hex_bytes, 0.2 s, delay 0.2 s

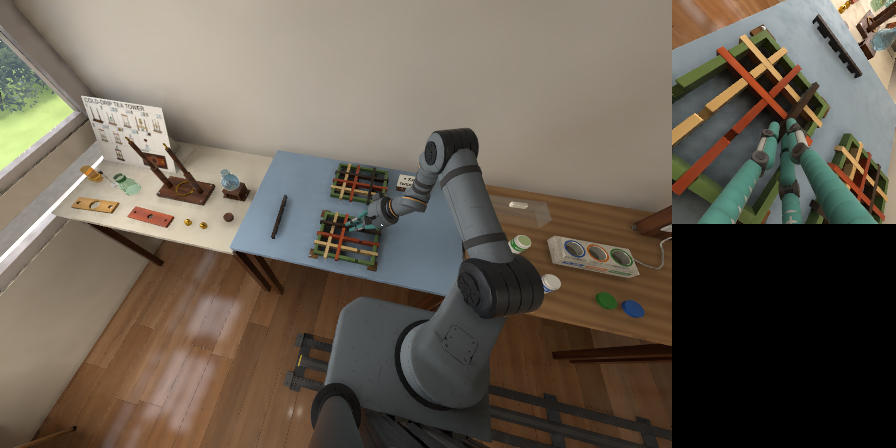R 61 841 491, -62 77 14, -75 -64 17, 14. Base. Camera 877, 0 86 51, 100 0 0

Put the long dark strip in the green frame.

7FF7E2823800800800FFF800800800
